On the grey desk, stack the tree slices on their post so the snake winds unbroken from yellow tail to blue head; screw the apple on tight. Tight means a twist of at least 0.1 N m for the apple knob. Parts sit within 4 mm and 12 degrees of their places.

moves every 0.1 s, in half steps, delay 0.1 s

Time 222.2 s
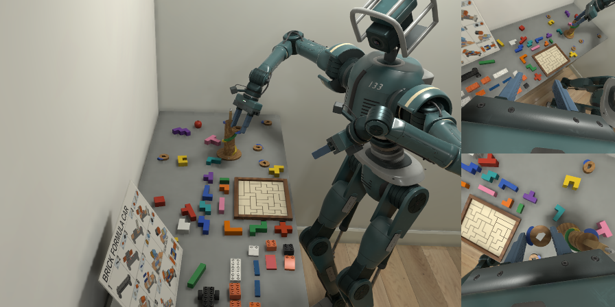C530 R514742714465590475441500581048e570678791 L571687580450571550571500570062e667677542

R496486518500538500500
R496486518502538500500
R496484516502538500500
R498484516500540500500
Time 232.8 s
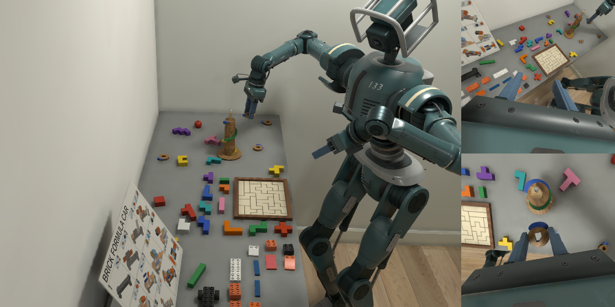C530 R525739740484599495467500594040e585679797 L571687580450571550571500570062e667677542

R483480519500464500500
R483480519500462500500
R483482519500462500500
R481484518500462500500
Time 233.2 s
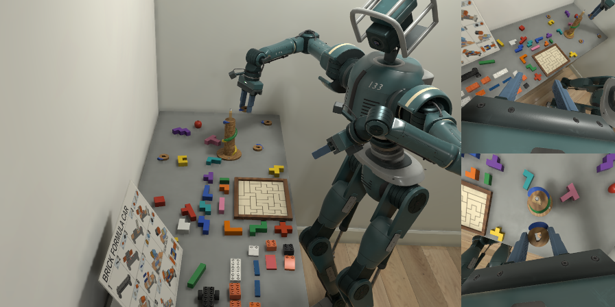C530 R521735744487599490442500582040e586679797 L571687580450571550571500570062e667677542

R480486516500464500500
R480486516502464500500
R480488516502462500500
R480490516500462500500
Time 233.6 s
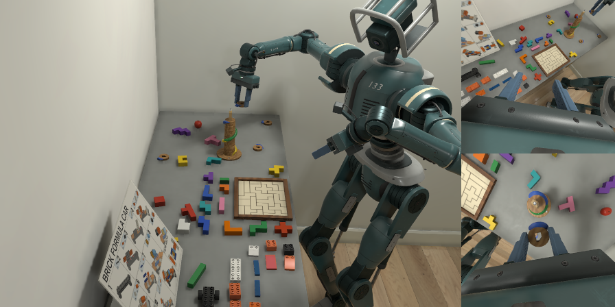C530 R517731748490599487422500563040e585679797 L571687580450571550571500570062e667677542

R478492513500462500500
R477494511500464500500
R475494509500464500500
R476496507500462500500
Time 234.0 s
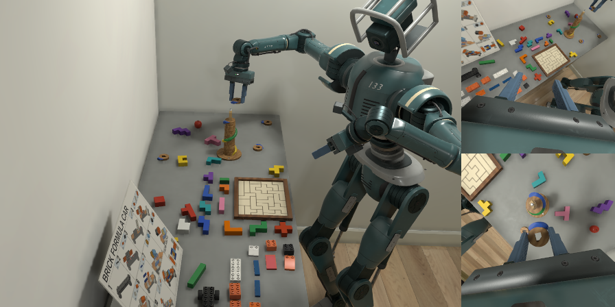C530 R512729751494599485408501538040e581678796 L571687581450571550571500570062e667677542

R479498503500462502500
R484498498500466502500
R489498495500472500500
R493500494500480500500
